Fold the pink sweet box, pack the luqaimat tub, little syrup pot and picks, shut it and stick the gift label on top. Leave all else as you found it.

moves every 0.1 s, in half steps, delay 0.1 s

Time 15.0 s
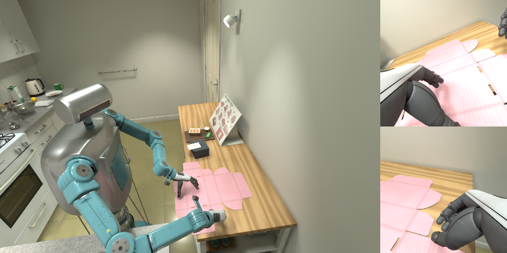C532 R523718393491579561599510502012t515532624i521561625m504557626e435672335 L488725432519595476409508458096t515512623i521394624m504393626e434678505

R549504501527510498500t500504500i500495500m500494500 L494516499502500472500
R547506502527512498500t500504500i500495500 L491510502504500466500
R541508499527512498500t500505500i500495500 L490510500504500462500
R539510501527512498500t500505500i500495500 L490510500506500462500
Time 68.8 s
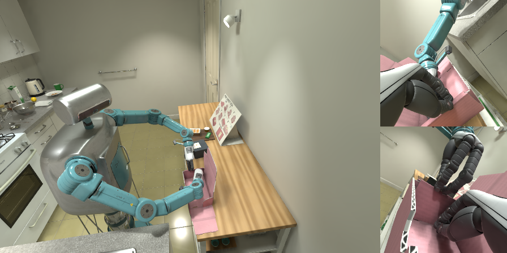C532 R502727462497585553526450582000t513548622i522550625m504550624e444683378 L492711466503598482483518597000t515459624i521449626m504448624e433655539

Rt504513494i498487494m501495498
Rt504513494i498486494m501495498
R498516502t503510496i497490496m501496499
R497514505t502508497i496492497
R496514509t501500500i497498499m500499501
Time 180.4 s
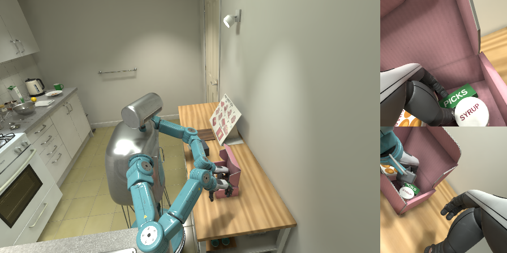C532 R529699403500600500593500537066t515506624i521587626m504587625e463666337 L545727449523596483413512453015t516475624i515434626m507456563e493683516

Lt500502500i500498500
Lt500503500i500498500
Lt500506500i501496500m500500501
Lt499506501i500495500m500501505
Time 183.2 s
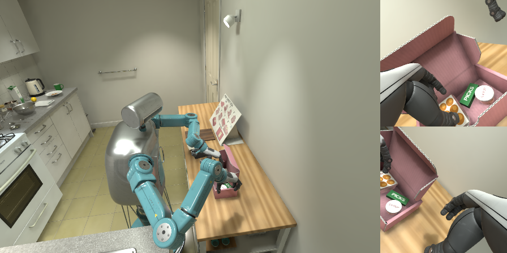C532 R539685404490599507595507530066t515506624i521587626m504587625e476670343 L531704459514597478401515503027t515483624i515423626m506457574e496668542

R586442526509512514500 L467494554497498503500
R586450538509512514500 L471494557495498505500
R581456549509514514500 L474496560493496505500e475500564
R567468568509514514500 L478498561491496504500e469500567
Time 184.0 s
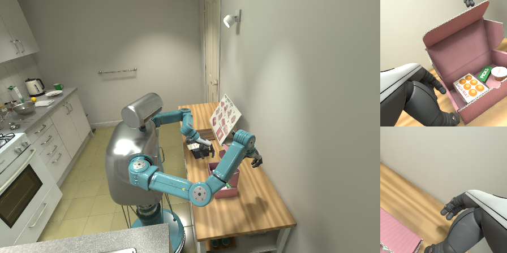C532 R565670430473594522596524516066t515506624i521587626m504587625e507661378 L521702484509594468400508496029t515483624i515423626m506457574e485670569

R489510604 L536518514484494509500
R489516594502500500500 L544522487486494507500
R489518575e510504539 L543524473488494506500
R492512543 L526514477
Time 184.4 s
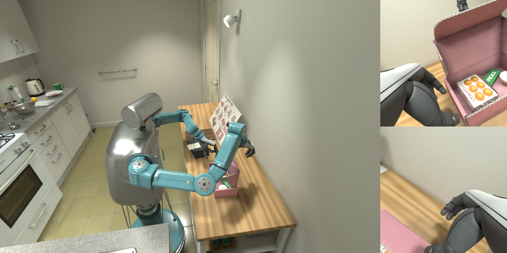C532 R562672451473594522596524516066t515506624i521587626m504587625e511662390 L528706485505591458400501491029t515483624i515423626m506457574e480674573

R496502516 L508504492
hold
L500500500
hold
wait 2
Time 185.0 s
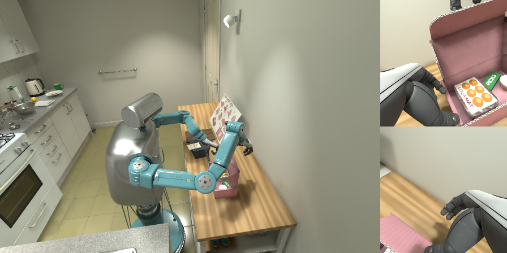C532 R562673455473594523596524516066t515506624i521587626m504587625e512662393 L530707483505590457400501490029t515483624i515423626m506457574e482676571

R500502498
hold
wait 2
R498502500500500502500 L500508500500500502500
R494506501 L500518500499502504500
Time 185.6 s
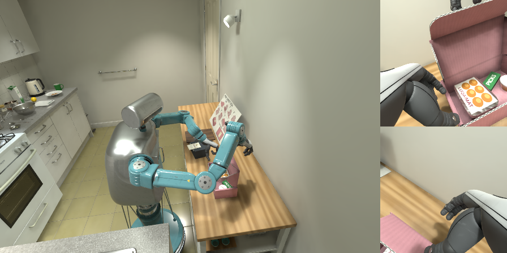C532 R562673454473594523596524516066t515506624i521587626m504587625e512662392 L530707483505590457400501490029t515483624i515423626m506457574e482676571

R492510500499498504500 L498522500499502504500
R492510500499498506500 L498522502499500504500
R492508500 L500522500499500504500e498502502
R493508503499498504500 L498526500
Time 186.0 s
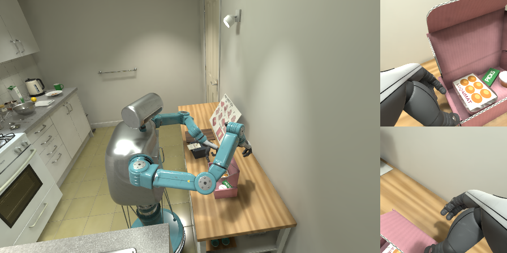C532 R560675454470593522595527516066t515506624i521587626m504587625e512663392 L530711482503590456400499491028t515483624i515423626m506457574e481677571

L498526500501502504500
R502504500 Li499498500
hold
Li499497500
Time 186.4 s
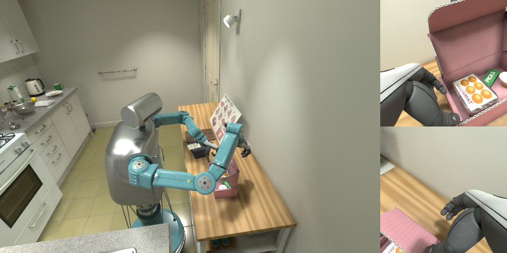C532 R559676455468592521594528517066t515506624i521587626m504587625e512663393 L531711483503589455400500492028t515484624i516424625m506457574e481677572

L496524499
Li498497500
hold
R504502501
hold
Li497497501
Lt499501500
hold
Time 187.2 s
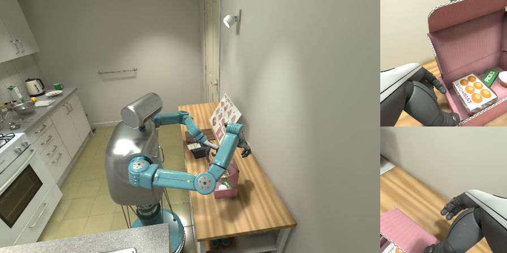C532 R559676455468592521594528517066t515506624i521587626m504587625e512664393 L530711483503589455400499492028t515483624i516424625m506457574e481677572

R490506498502500502500
R470518497501498504500 Lt500501500i498496501
R454528494499498506500e491520469
R444528494499498506500e488512460
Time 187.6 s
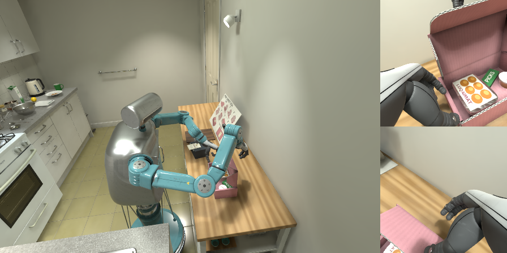C532 R554678454467592521594530518066t515506624i521587626m504587625e511666391 L530711483503589455400500492028t515483624i515424625m506457574e481677572

R442530493e486516460 Li497495501
R444534495499500504500e486520464
R450536495500500502500e484514462
R454538494500500498500e483512459
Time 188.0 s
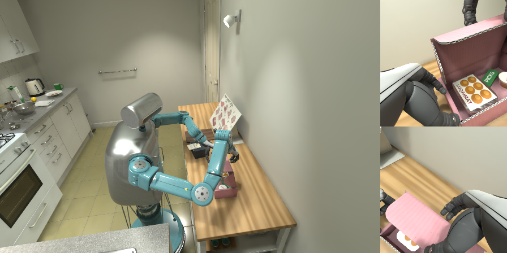C532 R542685453465591521593532518066t515506624i521587626m504587625e508669383 L530711482504589455400500492029t515484624i515424626m506457574e481677572

R462538494502502490500e480518461
R473534494503506478500 Li498494500
R483528494503510470500m500498500
R489528495503510468500t499501500m500497500 Li498494499
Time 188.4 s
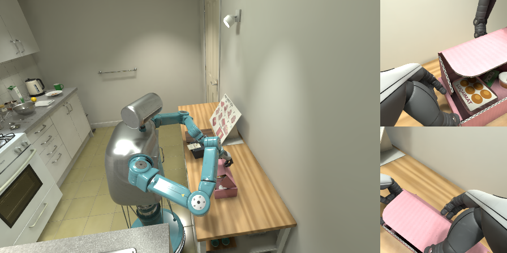C532 R535691452477594523597520515068t515505624i521588626m504589625e504673374 L530711482504589455400501492029t515484624i515423626m506457574e481677572

R495532497504510466500t500502500m500499500
R503540497503508468500t500506500i500497500m500499500
R509546498503508470500t500508500i500496500m500499500
R511550498504508474500m500498500e474544490
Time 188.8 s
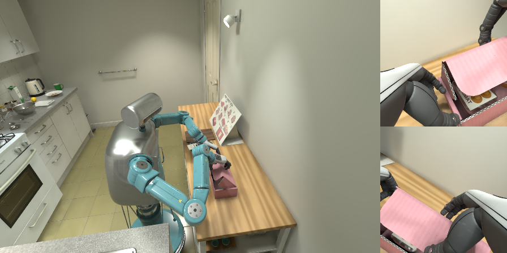C532 R534698451502597526599496509065t515507624i521586626m504588625e499678368 L530711482503589455400500493029t515484624i515422625m506457574e481677572

R508548500503506478500t500507500i500497500m500497500
R502542498500506482500t500504500 Lt501500500
R498538498500504490500t500503500i500499500 Li498495501
R498534498499500504500t501502500i500501500
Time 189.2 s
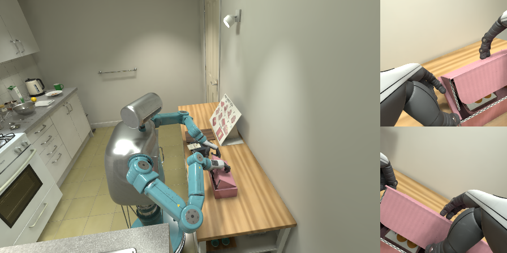C532 R535706451518594528598480505063t515508624i521584625m505589625e494686366 L530711482503589455400500493029t515484624i515422625m506457574e481677572

R500528498497498512500m499497501
Rt500503500m499497501 Li497496501
hold
R508514500t500505500
